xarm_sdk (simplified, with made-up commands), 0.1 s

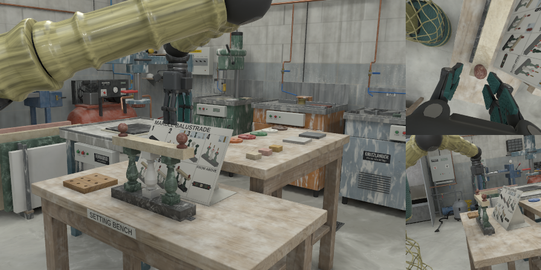R 673 -233 1098, 0 1 -100, 100 -10 0, 54. Base. Camera -279 -960 1271, 82 54 -19, 55 -83 1
arm.set_servo_cartesian([673.1, -233.0, 1098.4, 179.8, -0.3, 84.4])
arm.set_gripper_position(410)
base.move(0.0, 0.0, 0.0)

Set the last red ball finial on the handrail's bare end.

arm.set_servo_cartesian([649.5, -231.2, 1120.7, 180.0, -0.2, 84.4])
arm.set_gripper_position(414)
base.move(0.1, 0.0, 0.0)
